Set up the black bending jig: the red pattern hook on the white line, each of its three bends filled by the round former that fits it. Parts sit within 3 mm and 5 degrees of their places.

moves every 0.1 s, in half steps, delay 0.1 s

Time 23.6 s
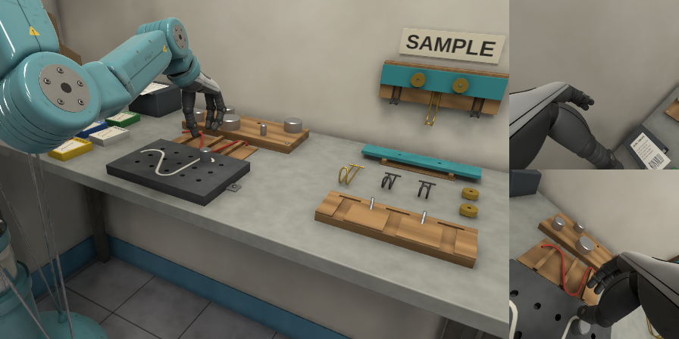C527 R474573454500600502561498579042t515517624i521574626m504575625e442536366 L425491530500600500441500419096t515512623i521394624m504394625e343467528

R482500599497500499500
R482500599
R481500602
R481500602
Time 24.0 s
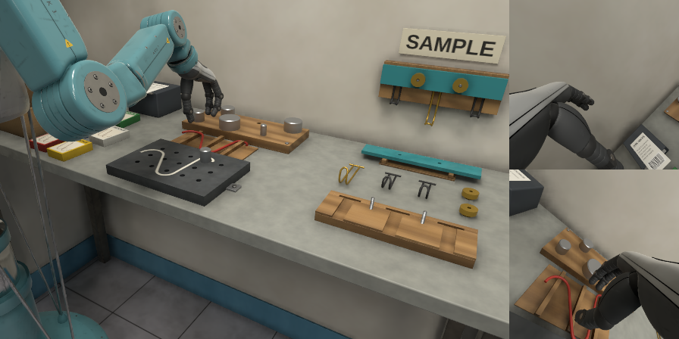C527 R470573475500600501561499579048t515515624i521578626m504579625e441540388 L425491530500600500441500419096t515512623i521394624m504394625e343466528

R483500601500500500500
R482500596
R484506583500500500500e498482577
R488512567e513478555
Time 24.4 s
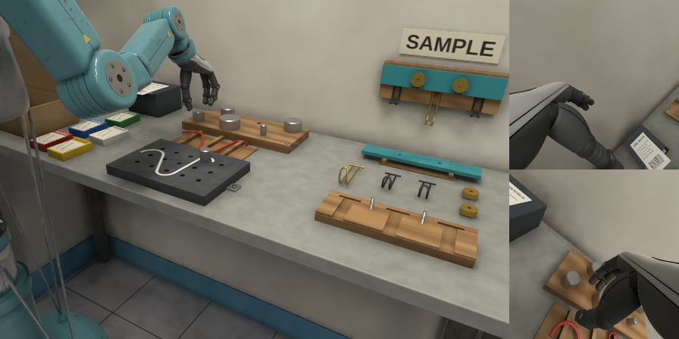C527 R466573496500600500561500579048t515515624i521578626m504579625e440538408 L425491530500600500441500419096t515512623i521394624m504394625e343466528

R495516541e516482530
R499518517e511490510
R499512503e507496500
Re503500498
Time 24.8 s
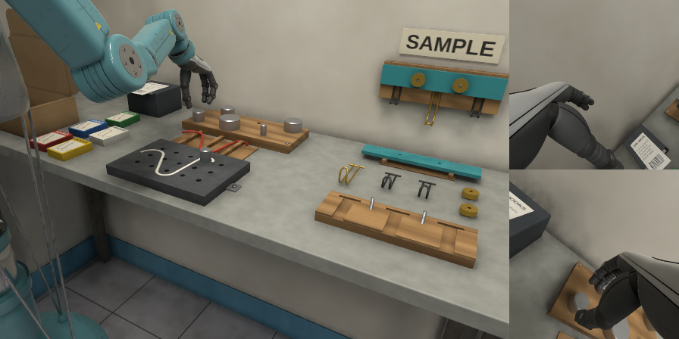C527 R465576504500600500561500579048t515515624i521578626m504579625e442535412 L425491530500600500441500419096t515512623i521394624m504394625e343466528

R500500500
hold
R500502500t500503500i500497500m501497500
R500514500t500505500i500495500m501495500
R500524500t500505500i500495500m500495500
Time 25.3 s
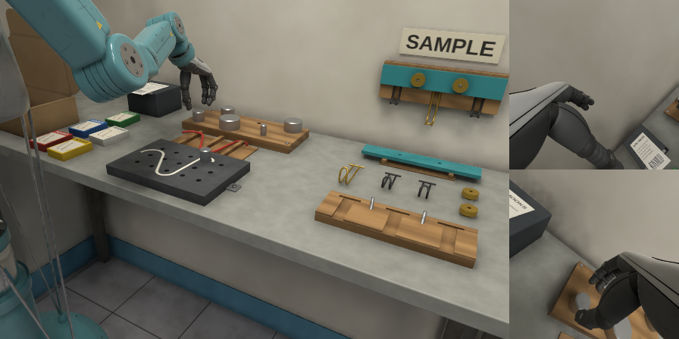C527 R465577504500600500561500579047t515516624i521578626m504578625e442535412 L425491530500600500441500419096t515512623i521394624m504394625e343467528

R500530500t500504500i500494500m500495500
R500528500t500504500i500494500m500495500
R500518500i500494500m500495500
Rt500503500i500494500m500495500
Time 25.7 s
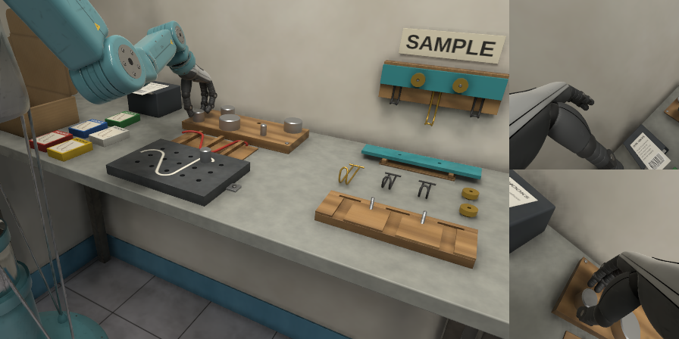C527 R465582504500600500561500579035t515521624i521571626m504572625e441536412 L425491530500600500441500419096t515512623i521394624m504394625e343467528

R500502500t500504500i500494500m500495500
Rt500504500i500494500m500495500
Rt500499500i500499500m500495500
Rt500503499i499496498m500499499
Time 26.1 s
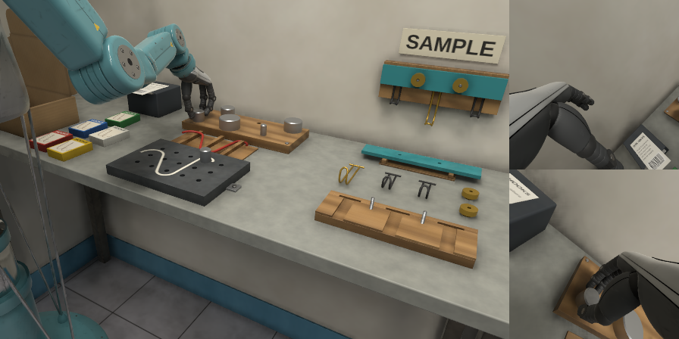C527 R465583504500600500561500579027t515523625i522565626m504566626e441536412 L425491530500600500441500419096t515512623i521394624m504394625e343466528

Rt501512497i499492497m500498498
Rt501520495i499488496m500496498
Rt501518496
R502498499
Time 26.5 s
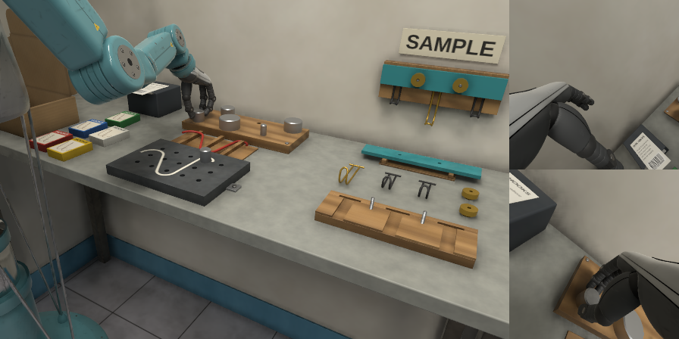C527 R465583504500600500561500579025t515525624i521564625m504565625e441536412 L425491530500600500441500419096t515512623i521394624m504394625e343467528

R502484499t502517496i499488497
R500470500m500495498
R499460494t502518495i499486496m500494498
R498456482t502519495
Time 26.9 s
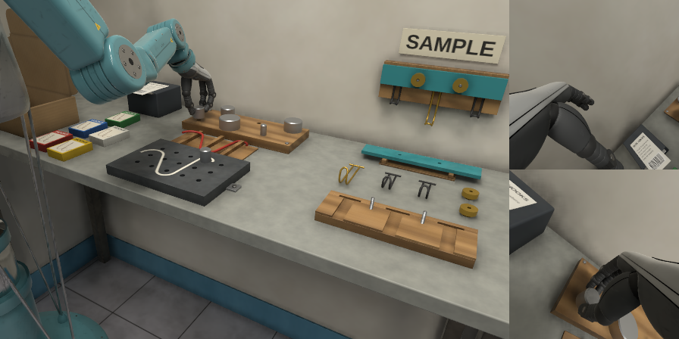C527 R465578503500600500561500579024t515525624i521564626m504565625e442536411 L425491530500600500441500419096t515512623i521394624m504394625e343467528

R496466453
R493480424
R491490402
R489496391498502501500
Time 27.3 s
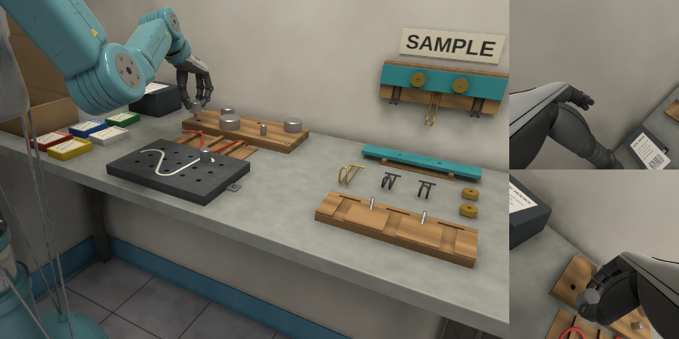C527 R464573492500600501561499579024t515525624i521564626m503565625e443537403 L425491530500600500441500419096t515512623i521394624m504394625e343467528

R488500387
R488500387500502500500
R488500387500502500500e500484384
R488500387e500472384
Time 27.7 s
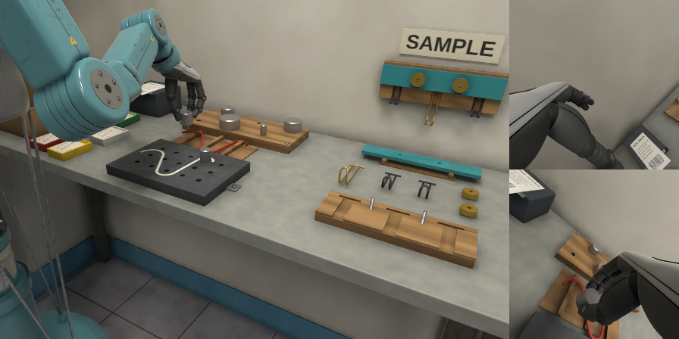C527 R462573468500600501562499579024t515525624i521564626m503565625e443539379 L425491530500600500441500419096t515512623i521394624m504394625e343467528

R491500388498502501500e496462384
R491500388e493450387
R489502391498502501500e489440389
R488504399e486434398
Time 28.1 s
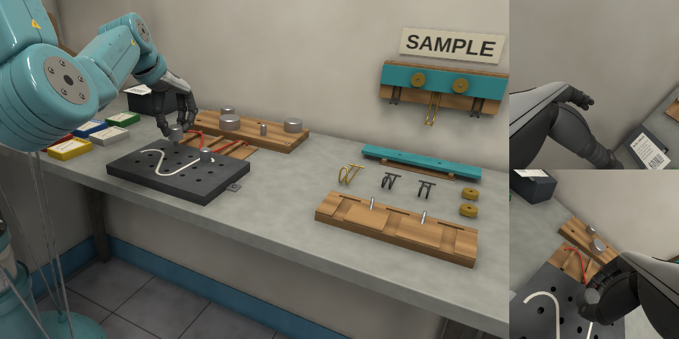C527 R459573441500600500563500578024t515525624i521564626m503565625e441527348 L425491530500600500441500419096t515512623i521394624m504394625e343466528

R492510420499502498500t501519495e483446423
R494516442
R498520471
R499520491
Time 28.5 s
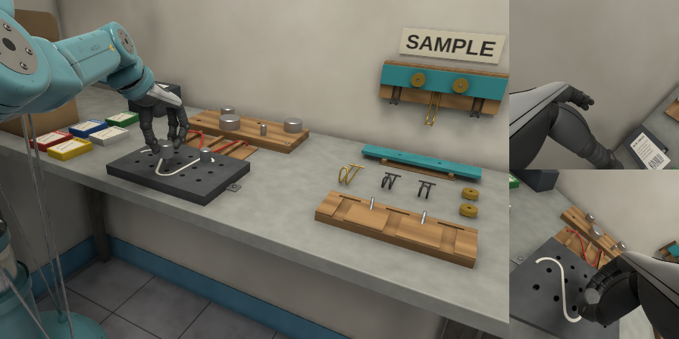C527 R458576428500600500563500577024t515525624i521564626m503565625e438519337 L425491530500600500441500419096t515512623i521394624m504394625e343467528

R499512498498500501500
R500504500
hold
hold
hold
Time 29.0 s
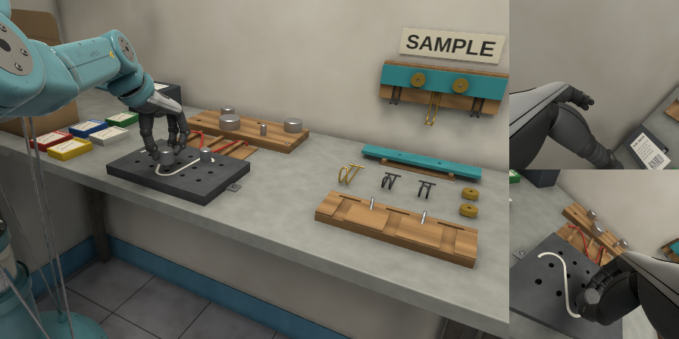C527 R458578428500600500563500577024t515525624i521564626m503565625e437519336 L425491530500600500441500419096t515512623i521394624m504394625e343467528

R499502503
R499504503
R499508503
R498510501
R500510500
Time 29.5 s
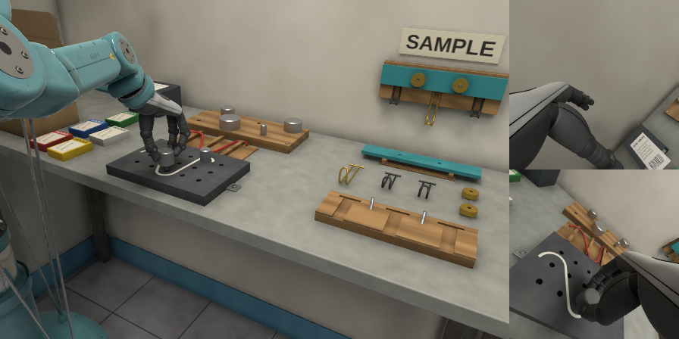C527 R458579428500600499564500577024t515525624i521564626m503565625e437520337 L425491530500600500441500419096t515512623i521394624m504394625e343467528

R500510500
R500510500
R500510500
R500510500
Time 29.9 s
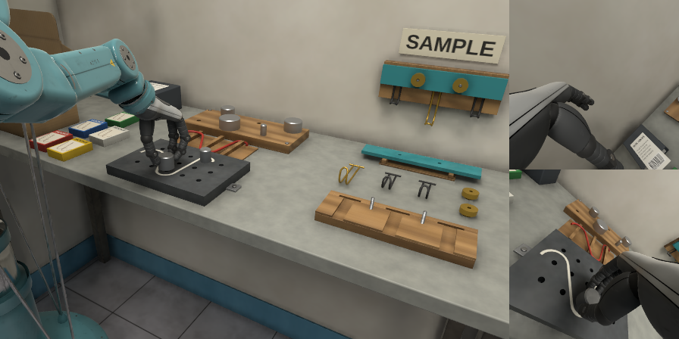C527 R458582428500600500564500577024t515525624i521564626m503565625e436521337 L425491530500600500441500419096t515512623i521394624m504394625e343467528

R500508500
hold
hold
R500500500t500514497i500490497m501496499
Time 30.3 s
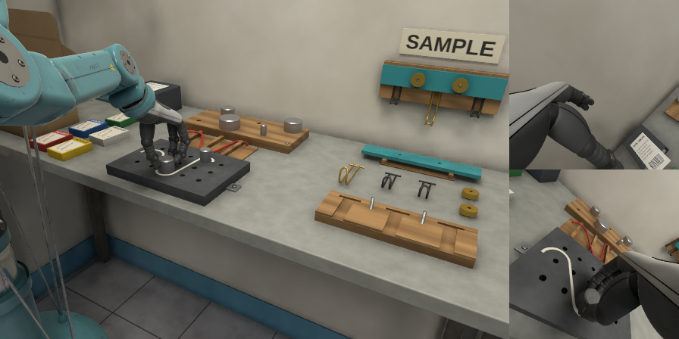C527 R458583428500600500563500577024t515525624i521564626m503565625e435521338 L425491530500600500441500419096t515512623i521394624m504394625e343467528

R500494500t500505499i500497499m500498499
R500484500t500499500i500501500m500501500
R502472503i499501500m500501500
R512460511500502500500t500499500i500502500m500502500
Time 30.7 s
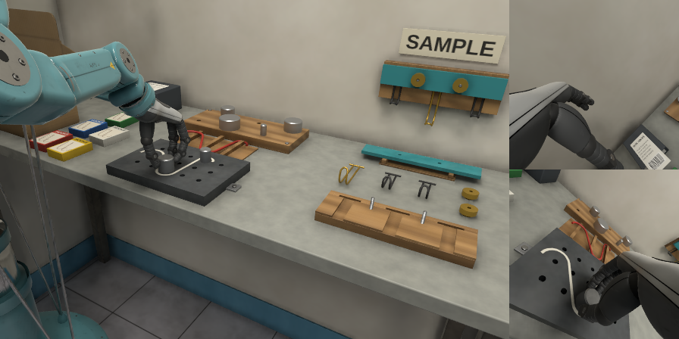C527 R458582428500600500564500577026t514524624i521565626m503566625e436521337 L425491530500600500441500419096t515512623i521394624m504394625e343467528

R525456522500504500500t500498500i500503500m500503500
R549466540500508500500t500492500i500511500m500509500
R568480556500510500500t501487500i500515500m500514500
R577492567500510500500t501484500i500517500m500517500
